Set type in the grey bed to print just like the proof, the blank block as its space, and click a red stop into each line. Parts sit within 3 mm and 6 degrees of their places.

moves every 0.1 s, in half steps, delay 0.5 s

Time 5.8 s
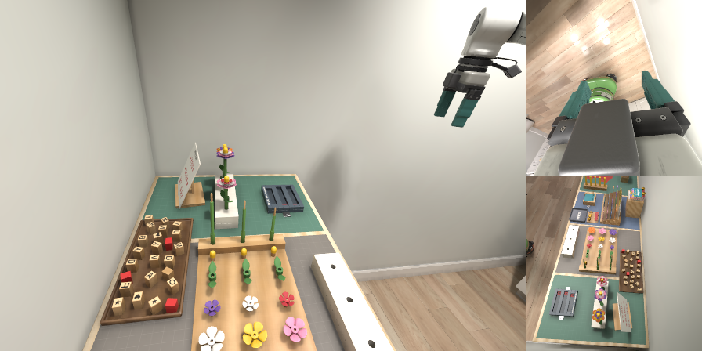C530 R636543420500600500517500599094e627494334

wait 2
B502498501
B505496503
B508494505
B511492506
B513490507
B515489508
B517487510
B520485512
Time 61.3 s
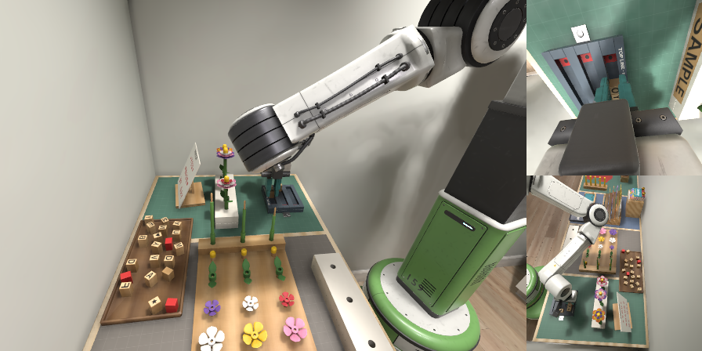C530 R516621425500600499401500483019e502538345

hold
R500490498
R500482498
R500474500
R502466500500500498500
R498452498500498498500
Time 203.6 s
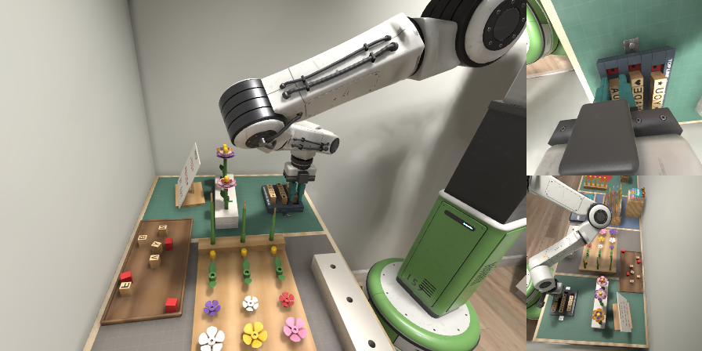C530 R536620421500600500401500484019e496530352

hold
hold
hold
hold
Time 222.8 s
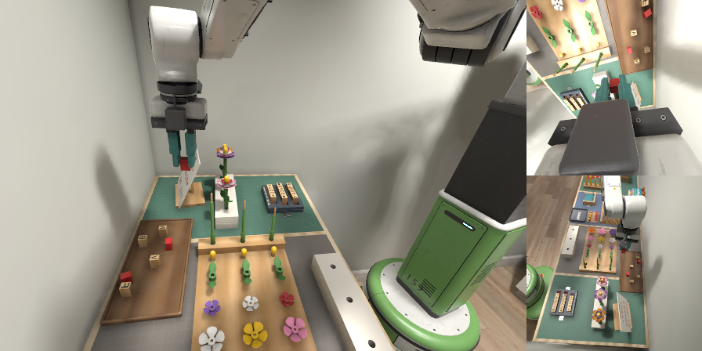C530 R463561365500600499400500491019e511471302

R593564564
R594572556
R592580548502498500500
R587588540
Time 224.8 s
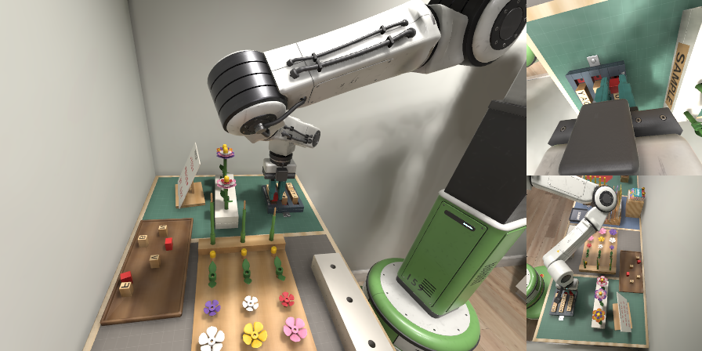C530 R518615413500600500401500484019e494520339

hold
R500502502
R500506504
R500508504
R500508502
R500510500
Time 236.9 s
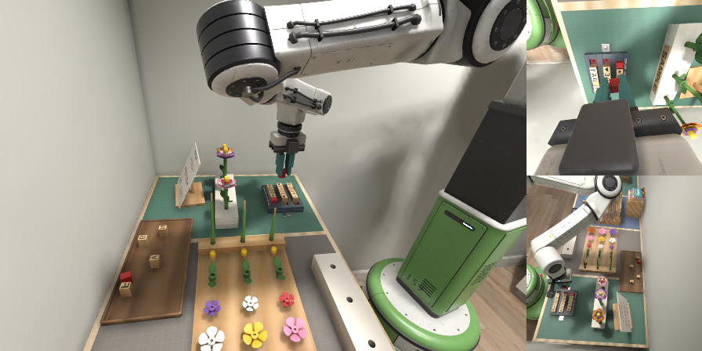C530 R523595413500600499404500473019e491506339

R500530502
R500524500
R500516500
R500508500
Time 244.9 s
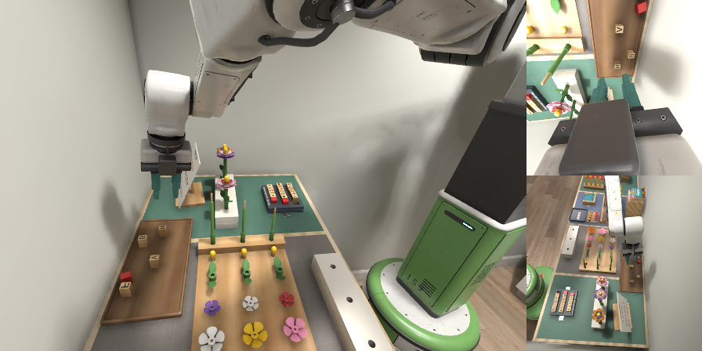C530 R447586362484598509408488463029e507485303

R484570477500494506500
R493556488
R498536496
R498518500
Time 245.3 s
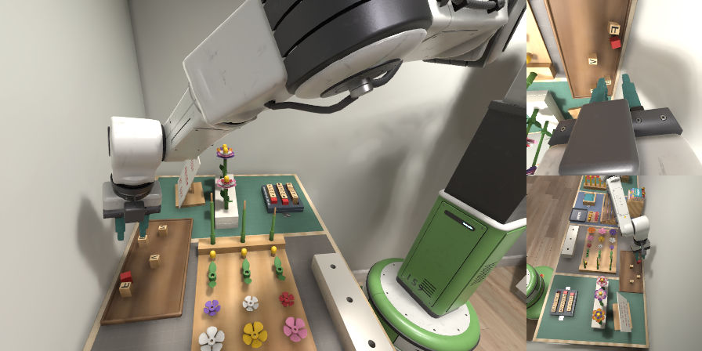C530 R434600344474596511414483452029e511496299

hold
hold
R500500500
hold
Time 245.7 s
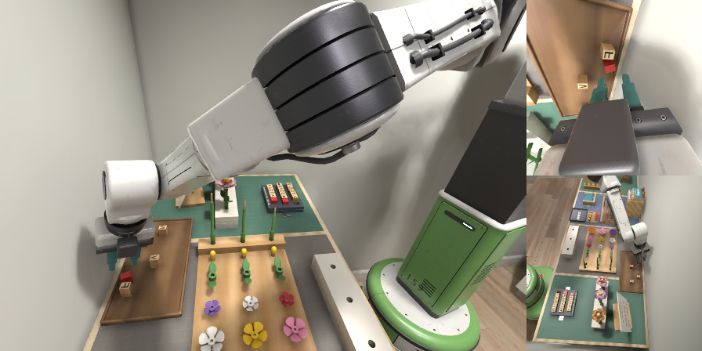C530 R431614339471595511416480449029e512509301

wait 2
R502502500504500496500
R502506500505502492500e495506508
R500510502505502492500
R500514502e502522506
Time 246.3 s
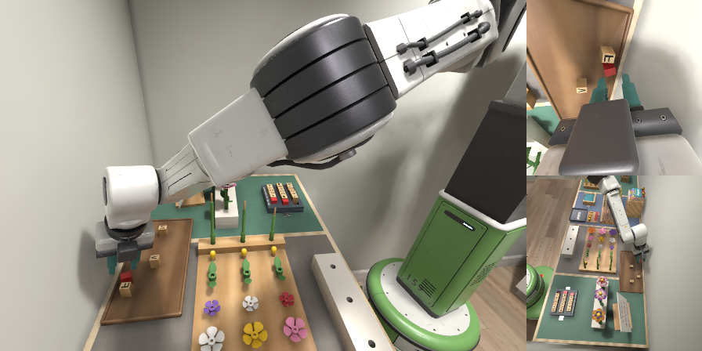C530 R431616339471595510416480449029e511511302

R500520500
R502522500
R500516500
R500510500500500498480
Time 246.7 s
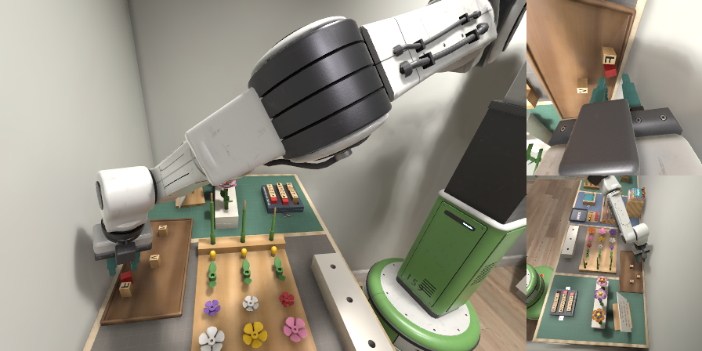C530 R431617339475596513415485449029e511511302

R500504500
R500500500500500500500
hold
hold
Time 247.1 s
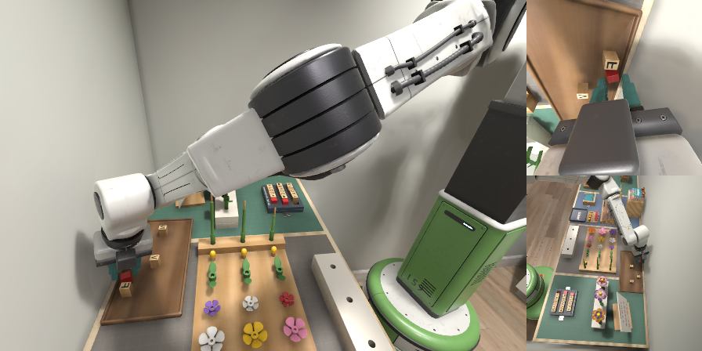C530 R431621339476596514415486449029e511515304

hold
hold
hold
R500488500
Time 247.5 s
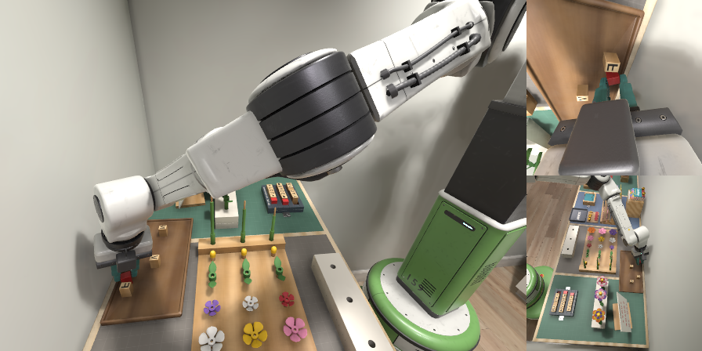C530 R431622339476596514415487449020e511516305

R500476500
R500458500
R502448502500502500500
R504436506500506500500
R511430513502512500500
R520420531502524498500
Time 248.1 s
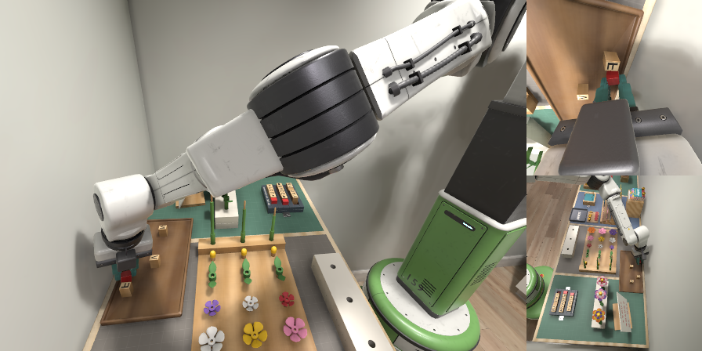C530 R431620339476596514415486449019e511516304

R533414546500540498500
R549416567500558498500
R562422582500572496500
R570432591500580494500
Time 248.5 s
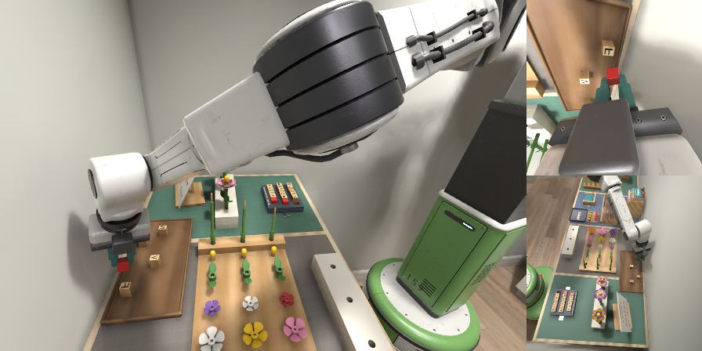C530 R432609340476596515414486452019e512508301

R577442593500586494500
R580452591500588496500
R582460589500588496500
R584468584500588496500
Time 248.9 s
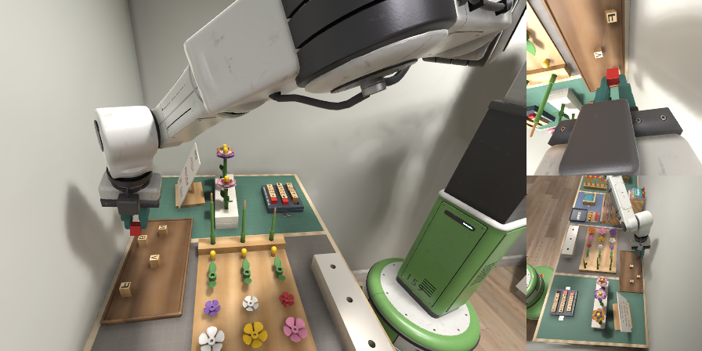C530 R440591351483596522402487483019e513495297

R588476578498588496500
R589484572498588496500
R591490568498588496500
R592500562496586498500
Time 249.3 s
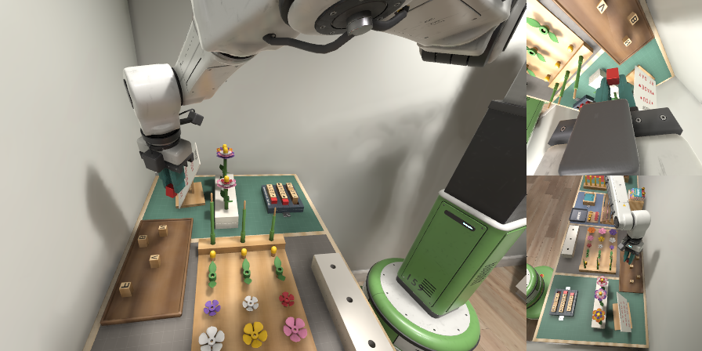C530 R456580370501597525410490543019e510486299

R596506558496586498500
R598514553496586498500
R599522547496586500500
R599530543498586500500
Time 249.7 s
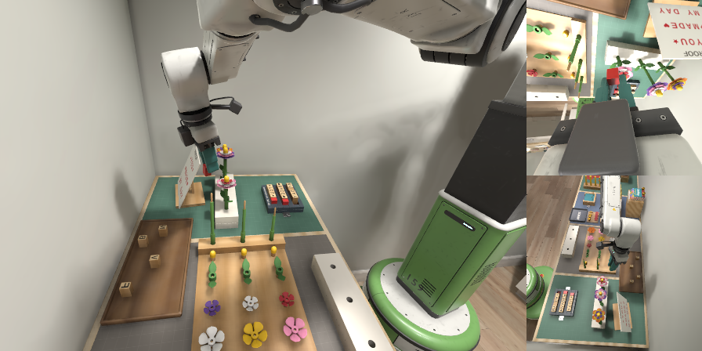C530 R474575386518597518454492589019e505482307

R601536541498586500500
R601546539498586502500
R601554537498584502500
R599564535498582502500
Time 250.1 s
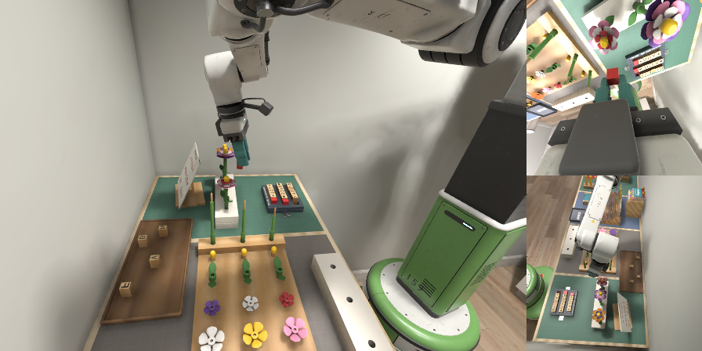C530 R495577398525597500516496599019e497483319

R592570530498576502500
R574572523500560502500
R551570517500542502500
R531562510500524502500
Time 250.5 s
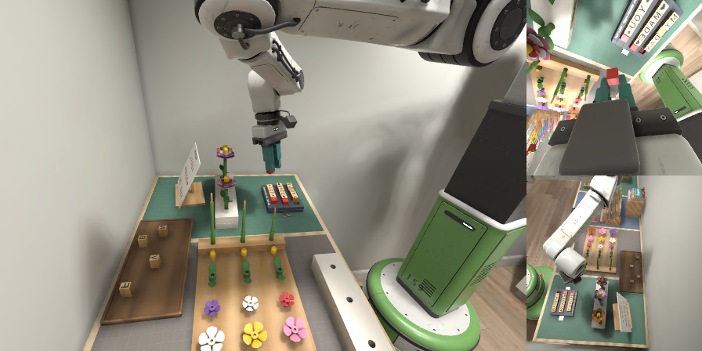C530 R516586406518597484572498569019e490488338

R519550507500514502500
R508540503502506500500
R504534502
R500530500500500500500
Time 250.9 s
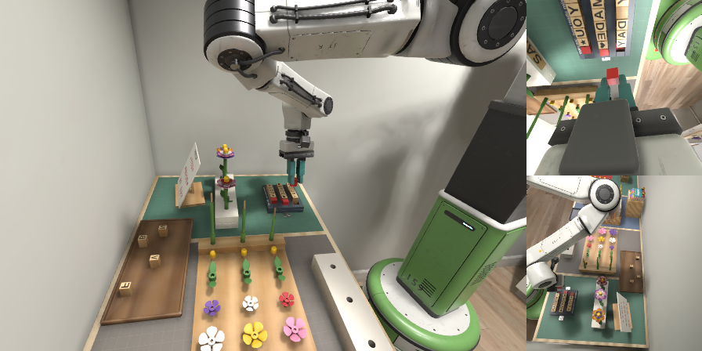C530 R533601412507597476597499526019e487501362

R500524500
R500516500
R500508500
hold
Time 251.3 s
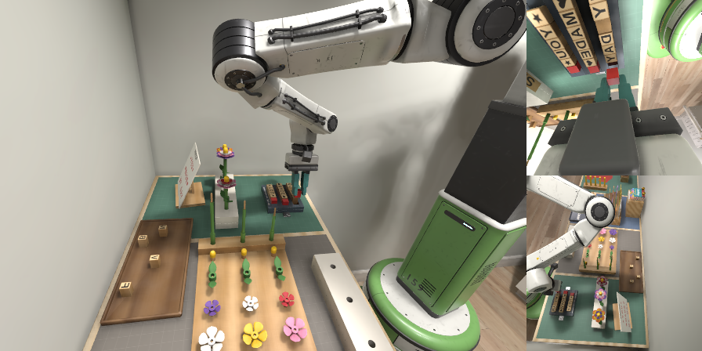C530 R537611414504597476599500516019e489510369

hold
R500500500
hold
hold
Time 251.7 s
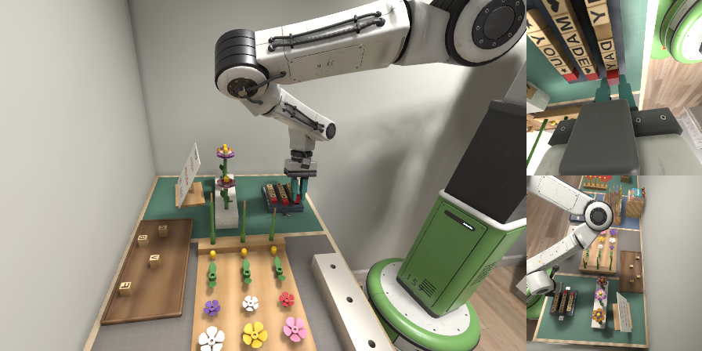C530 R537616413504597476599500516019e490513370

hold
R500502502
R500506504
R500508504
R500508502
R500510500
R500510500
R502510500
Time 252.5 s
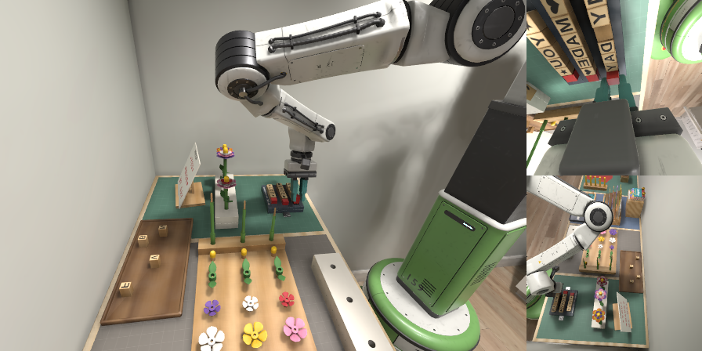C530 R537617414504597476599500516019e490514370

R502510500
R500508500
hold
R500500500
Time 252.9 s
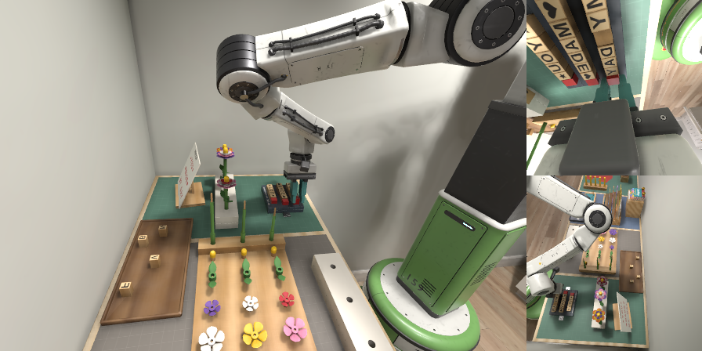C530 R537619414504597476599500516019e490515371

hold
hold
hold
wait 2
R500506502
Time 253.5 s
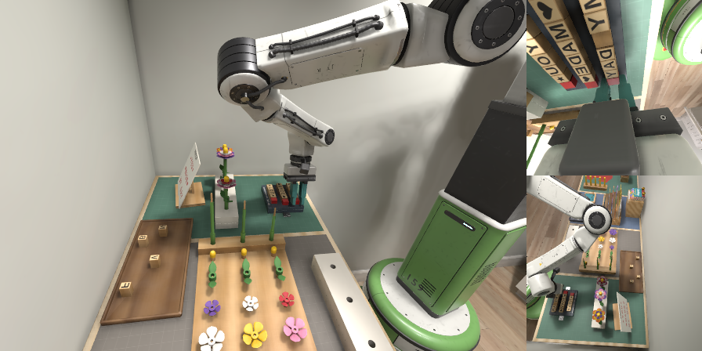C530 R537620414504597476599500516019e491516371

R500512502502500500500
R500516502
R500518502
R500520502
hold
R500514502
R500508502
R500502502
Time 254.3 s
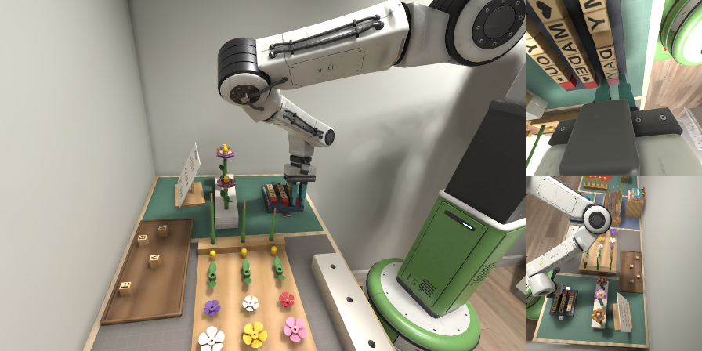C530 R537620414504597476599500516019e491517371

R500498504
hold
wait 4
R500500500500500500500
hold
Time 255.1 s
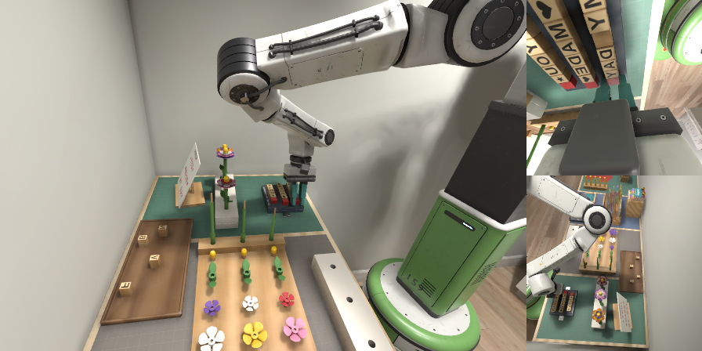C530 R537620414504597476599500516019e491517371

hold
hold
R500500500500500500510
R500500500500500500507
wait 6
R500490502
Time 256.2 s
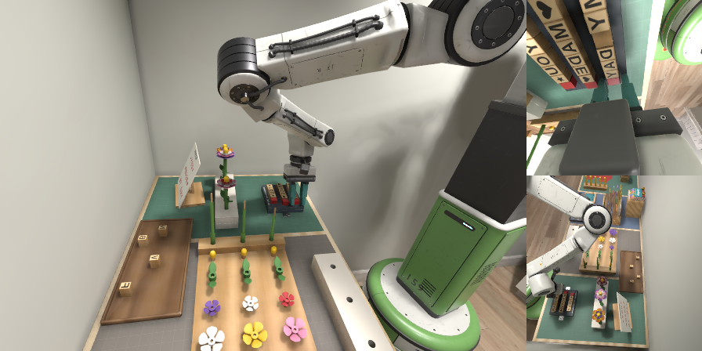C530 R537620414504597476599500516029e491516371

R500480502502500500500
R500472502
R500466500502500500540
R496460500504500500540
R490456499510502501540
R480446497518500503540
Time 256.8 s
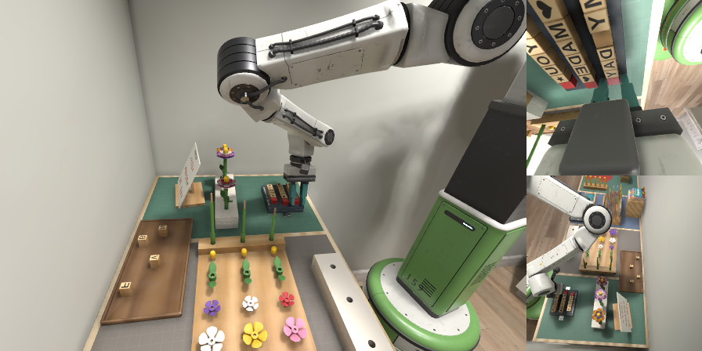C530 R537620414504597476599500516026e491516371

R472436496526500504540
R464430494526500504540
R461430491522500504540
R469444492
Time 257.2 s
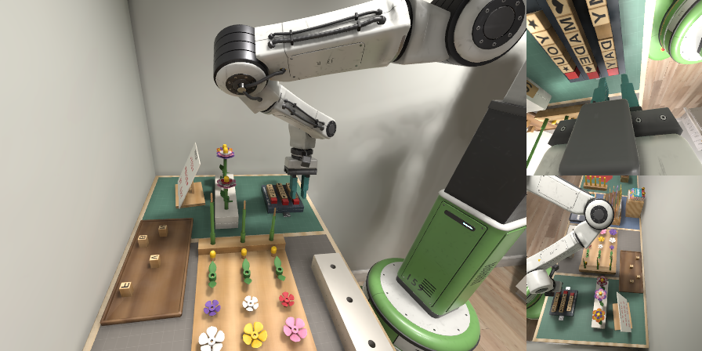C530 R537613414504597478599500516027e489511369

R479464493506500502500
R490480499502500500500
R496490498
hold
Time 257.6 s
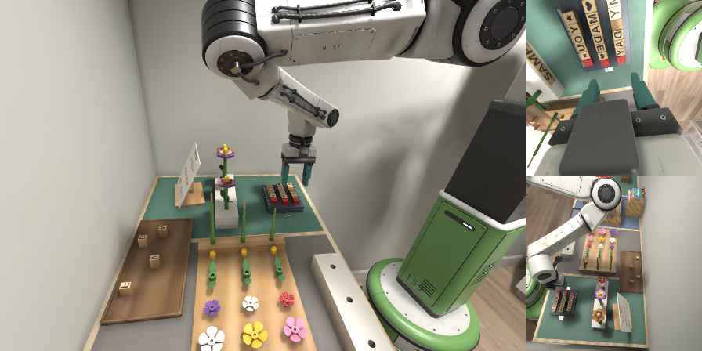C530 R531600413501600494599500516063e487501354

hold
hold
hold
hold
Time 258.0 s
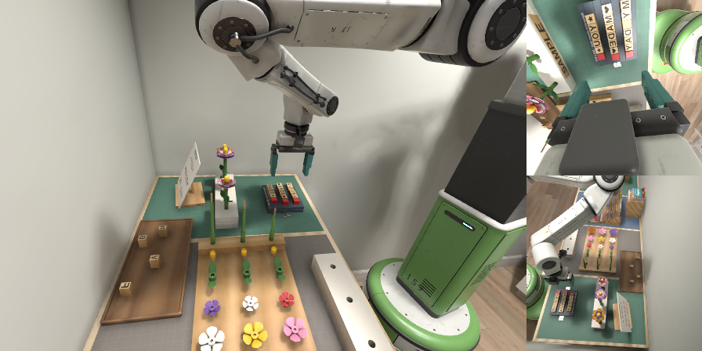C530 R526591412500600501599500516094e488492346

hold
hold
hold
hold
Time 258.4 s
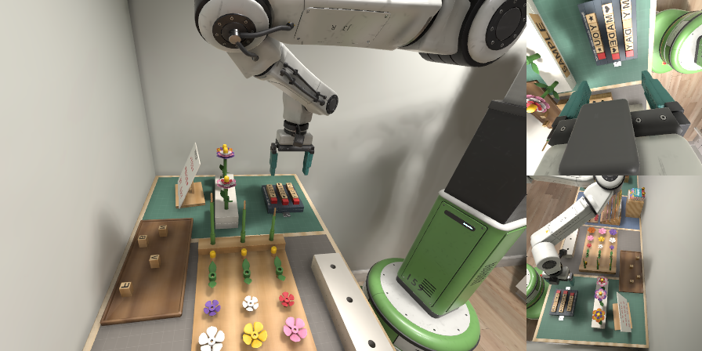C530 R526591412500600501599500516094e488492346

hold
hold
hold
hold
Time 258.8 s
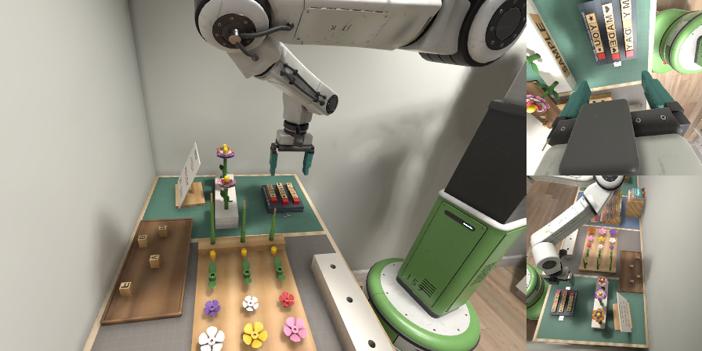C530 R526591412500600501599500516094e488492346

done
